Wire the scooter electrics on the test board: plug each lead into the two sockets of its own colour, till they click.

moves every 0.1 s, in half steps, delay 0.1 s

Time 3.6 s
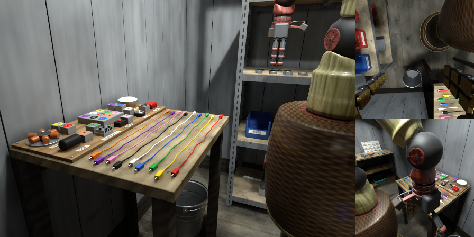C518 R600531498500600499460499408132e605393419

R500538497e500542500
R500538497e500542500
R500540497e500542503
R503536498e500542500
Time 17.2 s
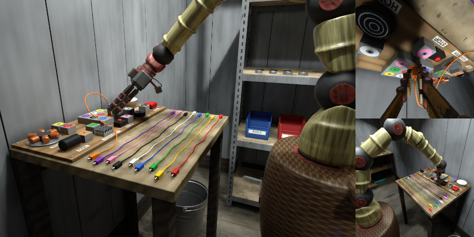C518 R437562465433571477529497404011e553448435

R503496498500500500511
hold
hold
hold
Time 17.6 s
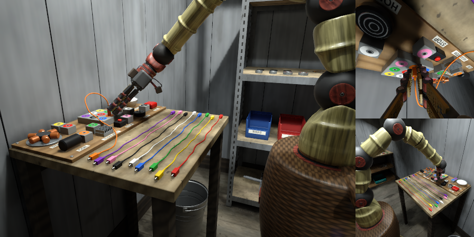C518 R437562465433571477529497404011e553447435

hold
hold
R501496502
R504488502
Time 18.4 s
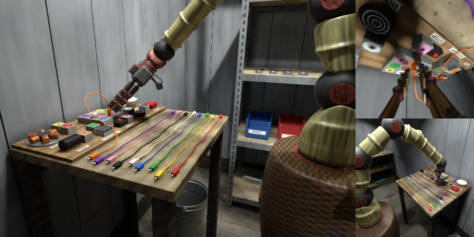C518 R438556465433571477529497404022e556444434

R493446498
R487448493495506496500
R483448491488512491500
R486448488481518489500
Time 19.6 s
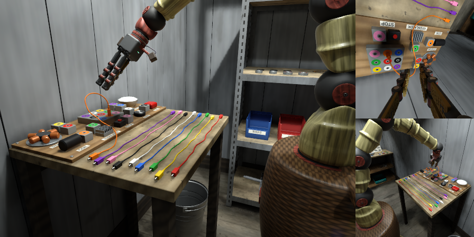C518 R436536449442577474488460409025e560435425

R512498447475526484500
R509500450475524484500
R509502450475524484500
R509506450474524482500
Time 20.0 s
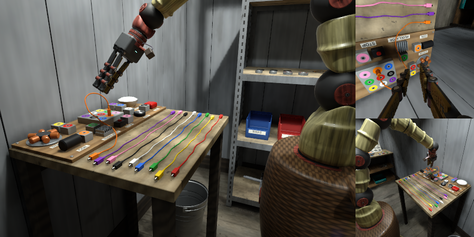C518 R437537439446579471466448421025e561434421

R509508450474526482500
R508514455475526484500
R508518455475526484500
R508522458475524484500
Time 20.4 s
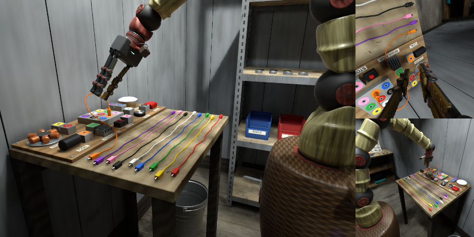C518 R439540427450580466444441442025e559433418

R506522459475524484500
R508524458475524484500
R508524458475526484500
R509524460475526484500
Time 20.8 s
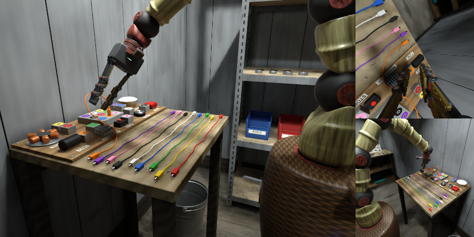C518 R439545419453579461430440461025e557434418

R508524461475526484500
R506524459475524484500
R508526461475524484500
R509526460475526484500
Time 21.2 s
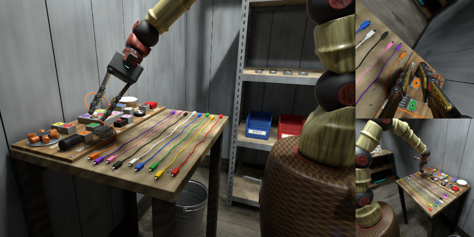C518 R440551411455578456418444486025e555436416

R509524460475526484500
R508524461475526484500
R507528464475526484500
R507532467475526484500
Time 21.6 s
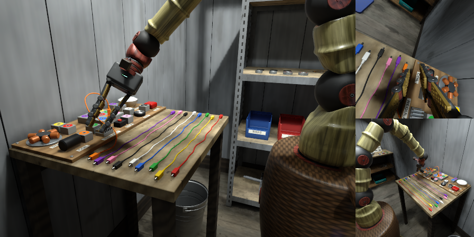C518 R442558402455575451411456514025e551438415

R507534469475524484500
R506532475475524484500
R505526484476524486500
R504516492480522488500
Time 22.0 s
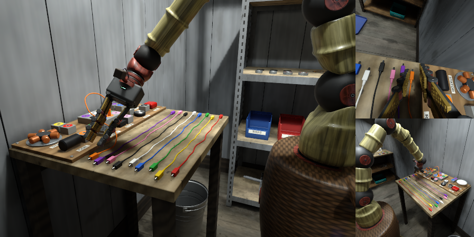C518 R442565396454571446412470536025e547441415

R503508498484516489500
R503500500491508495500
R503498500
hold
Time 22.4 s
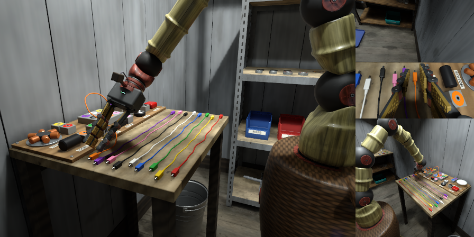C518 R442567396454569445413478545025e545442416

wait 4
R501494502
hold
hold
hold
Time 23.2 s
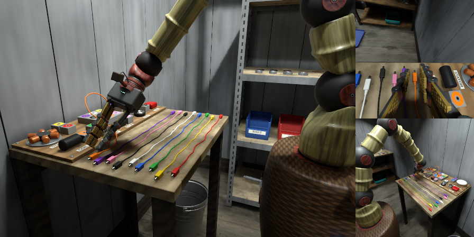C518 R442566396454569445413478545025e545442416

R503506510500500500492
R501516517500498500500
R499522516
R501520507
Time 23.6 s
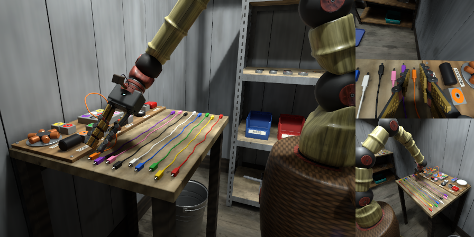C518 R442569398454569444413478544021e543444418

R503514500500500500493
R503508500
R503504500
hold
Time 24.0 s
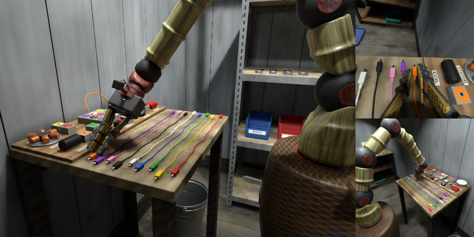C518 R442572398454569444413478544014e542446418

hold
R503498500500500500486
hold
hold
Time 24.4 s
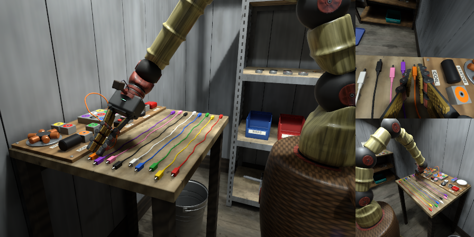C518 R442572398454569444413477544012e542446418

hold
hold
hold
hold
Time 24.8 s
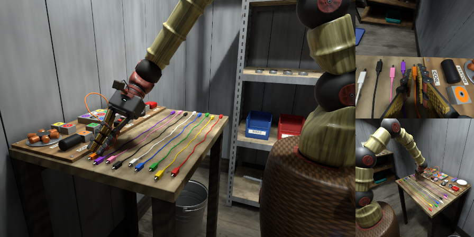C518 R442572398454569444413478544011e542446418

hold
R503492500507496502500
R502484499514490505500
R499468498522484508500
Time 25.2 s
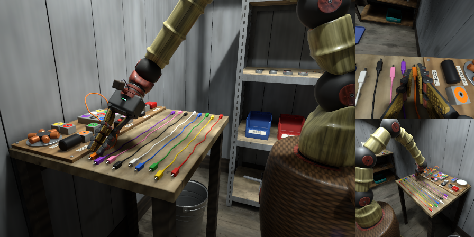C518 R442572398455570445412476541011e542445418

R497454500526480510500
R497446502529478511500
R495446504530478509500
R491448502531478511500
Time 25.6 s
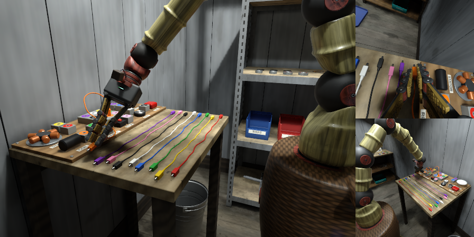C518 R441562398457578454410462520011e548439413

R488450501531478511500
R485452504529478511500
R486454505529478511500
R485456507529478511500
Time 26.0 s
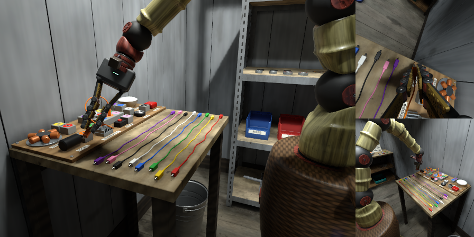C518 R438553399457583464412453497011e553435410

R482456506530478509500
R479456506530478509500
R478458507529478511500
R476462508530478512500
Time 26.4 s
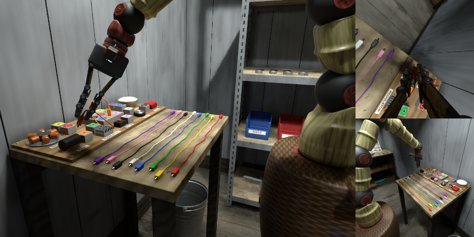C518 R434546400457586474416451476011e554433407

R474462512530478512500
R473466514530478509500
R474470518530478509500
R476472524530478512500
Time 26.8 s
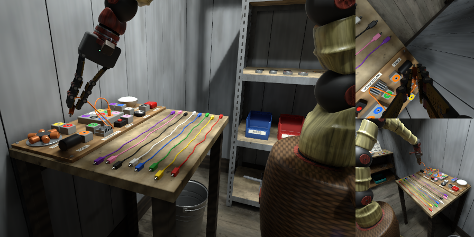C518 R428539402454587485426453452011e555433405

R483476531530478512500
R497480538530478512500
R508492542530478509500
R516508541530480509500
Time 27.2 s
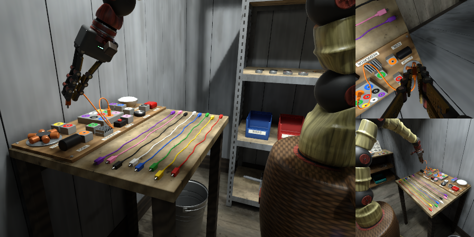C518 R425536409448585496439460432011e556432404

R518520536530480512500
R517532528530478512500
R516540521530478509500
R510544513530480509500
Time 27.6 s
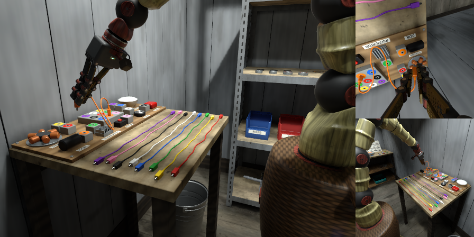C518 R428542416441581506455474414011e559431405

R508544507530480509500
R507540502527480509500
R507536499525480509500
R506532501522482508500
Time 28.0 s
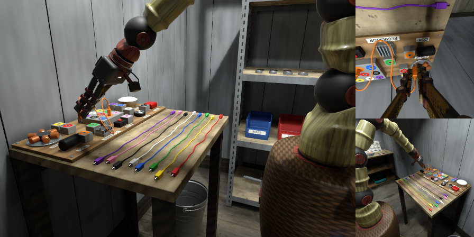C518 R429552417435575512470489405011e558436403

R506530501519486508500
R504524502515490506500
R504518502
R504508502
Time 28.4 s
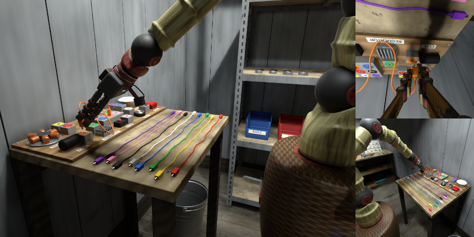C518 R429557417431571515477498403011e562447403

hold
hold
hold
hold
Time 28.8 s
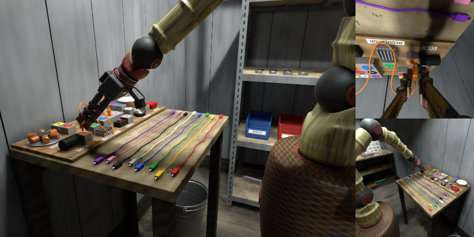C518 R429558417431571515477498403011e562447403

R502500503
R503500508
R503502508
R505500506
R505502504
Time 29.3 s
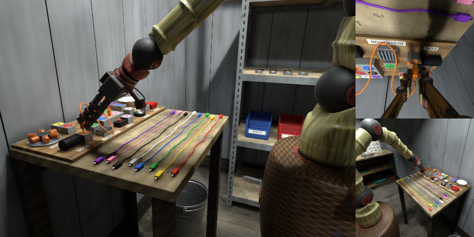C518 R429558418431571515477498403011e562447403

R504502502
R503506500
R501508502
R501512502
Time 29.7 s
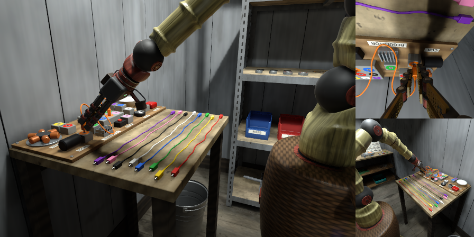C518 R430560418431571515477498403011e562449403

R504518502
R504524502
R504528502
R503534500
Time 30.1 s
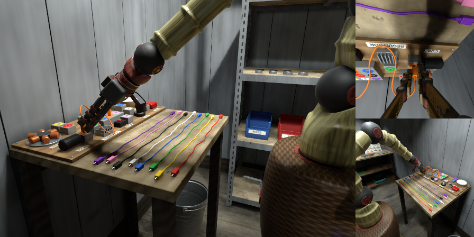C518 R429561418430570515477498403011e563452403

R504538502
R504534502
hold
hold
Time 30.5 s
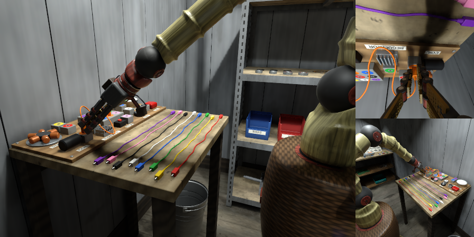C518 R429562418429568515477498403011e564455403

R504514502
R504498502
R504496502
R504496502
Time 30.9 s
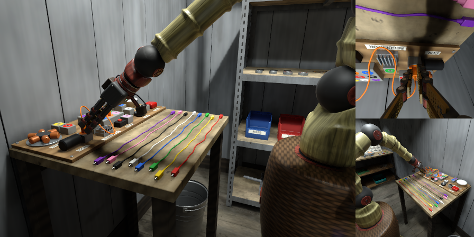C518 R429562418430570515477498403011e563452403

hold
hold
R503496500500500500511
hold
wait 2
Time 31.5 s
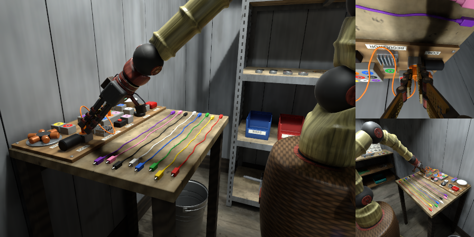C518 R429562418431571515477498403011e562451403

hold
hold
hold
hold
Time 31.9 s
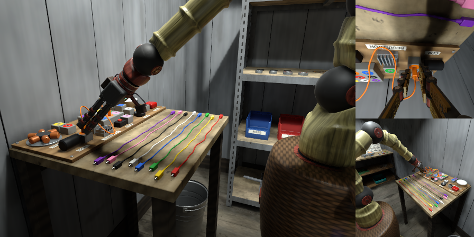C518 R429562418431571515477498403022e562451403

R504492502
R506484501
R508472501500500500503
R510462500
R507456499
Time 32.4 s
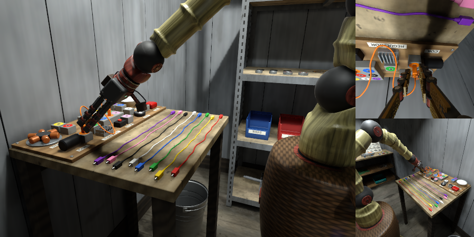C518 R430560418431571515477498403022e563449403

R498452501
R491452502497502500500
R486454505490506497500
R486458505485512494500
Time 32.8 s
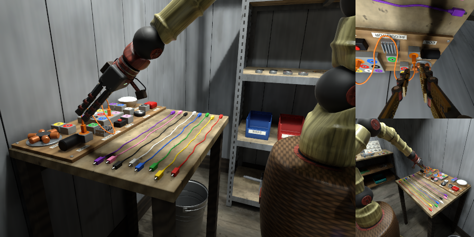C518 R430551418431571515477497403025e563441403

R488460504481516492500
R491462502478516492500
R498456497474518492500
R505452491470520491500
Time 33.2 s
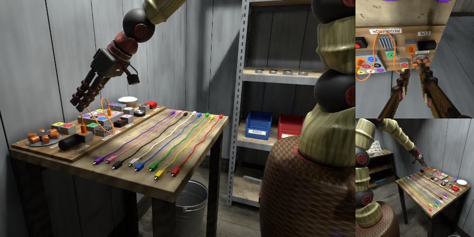C518 R427544419436576512467487407025e558431404

R512456480469522489500
R519470472469522489500
R525488468469522489500
R528494468469522489500
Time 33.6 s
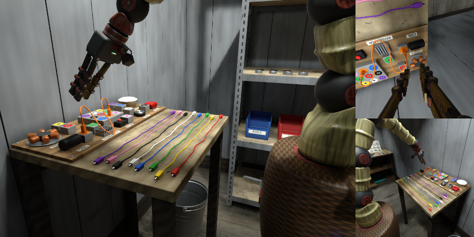C518 R430536414445583503450469419025e561429404

R528498468467524487500
R527504469467524487500
R525512470467522487500
R525518473469522489500
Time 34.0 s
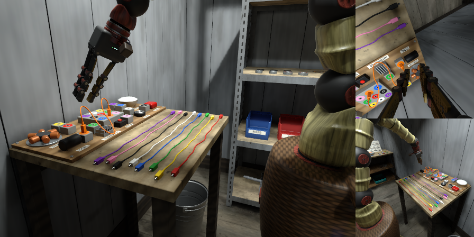C518 R434537408451587494436459435025e562428404

R524522476469522489500
R523526477469522489500
R521528478467522487500
R520530480467522487500
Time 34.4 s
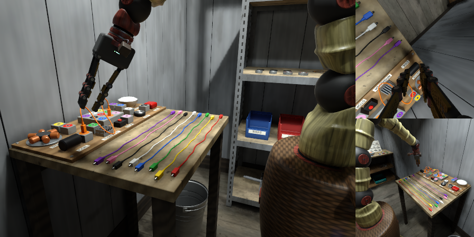C518 R439542402456588482424452456025e561429405

R519530482467522487500
R519532482469522489500
R519530482469522489500
R521532481469522489500
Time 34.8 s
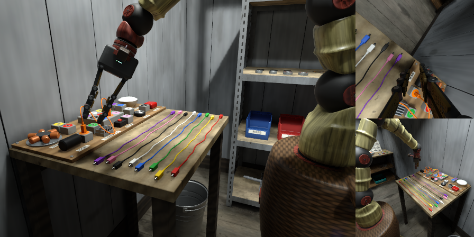C518 R442549398459586469414452480025e558431407

R519532482469524489500
R519534482467524487500
R517536486467522487500
R514538489469522489500
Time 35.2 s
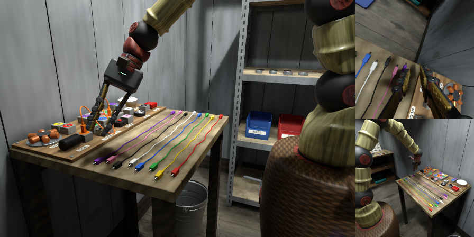C518 R446556394460581457409458506025e554434410

R514534492469522489500
R511528494469522489500
R509520498471520489500
R506512501478516492500
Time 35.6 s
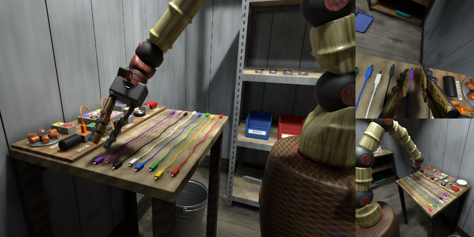C518 R448563392459573446409470528025e549438413

R504504499486510495500
hold
R503498500
R501496502500500500500
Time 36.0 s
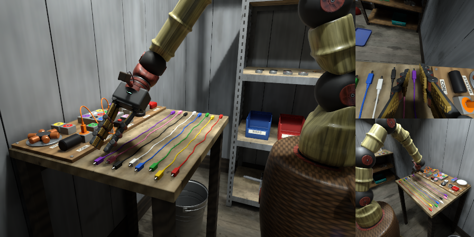C518 R448566392457569441411477539025e547440415

hold
R501496502500500500492
R502506503
R500518503
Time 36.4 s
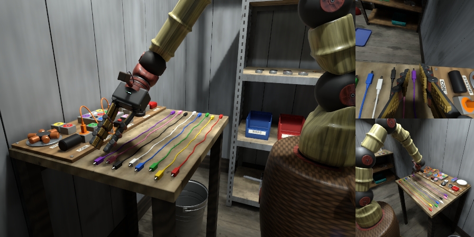C518 R448566392457569441411478539025e546440415

R498524504500498500500
R500522503
R501516502500500500495
R503512500
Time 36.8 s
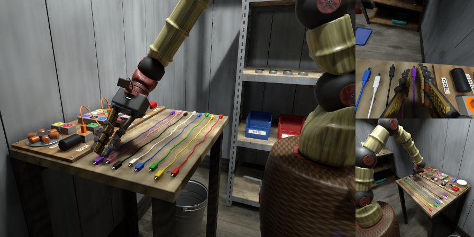C518 R447570392458569441410478538017e543443416

R503506500
hold
hold
R503500500500500500486
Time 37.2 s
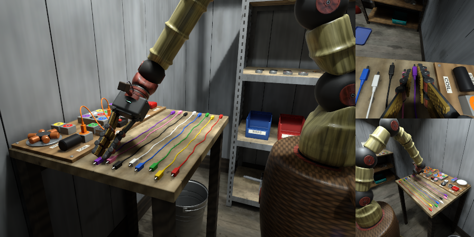C518 R447572392458569441410478538013e542444417

hold
hold
hold
hold
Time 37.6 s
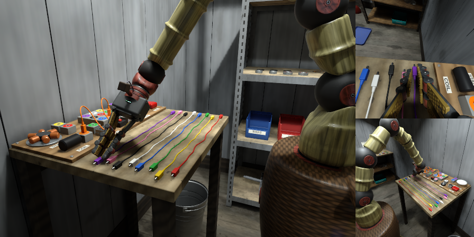C518 R447572392457569441410477538012e542444417

hold
hold
hold
R504488502507496499500
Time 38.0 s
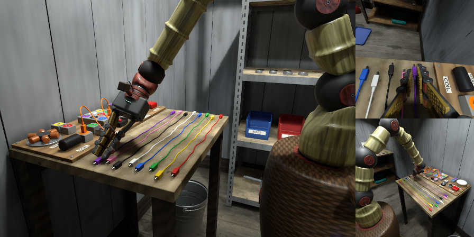C518 R447572392457569441410477538011e542444417

R501474504516492501500
R494448512525488503500
R489428521531486504500
R483418534534484504500
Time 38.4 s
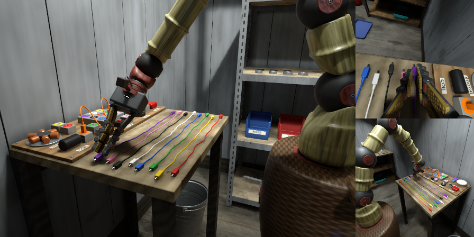C518 R447568393460574446409474531011e546440414

R479426542535484506500
R477434548534484504500
R474436551535484503500
R473438554535484503500
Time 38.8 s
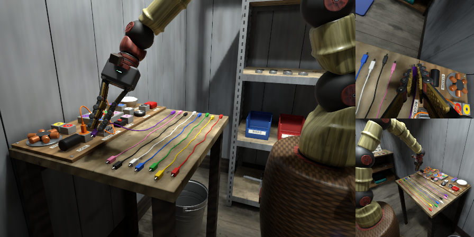C518 R442553401463584461407465513011e553434411

R472440552535484506500
R473444554535484506500
R473448556535486503500
R471458561535486503500
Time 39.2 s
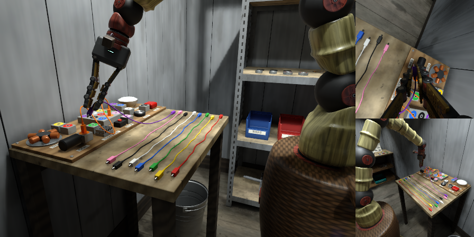C518 R436541414464591480408462491011e554432410

R469466565534484504500
R467478569535484506500
R468484573536484505500
R468490573536484505500
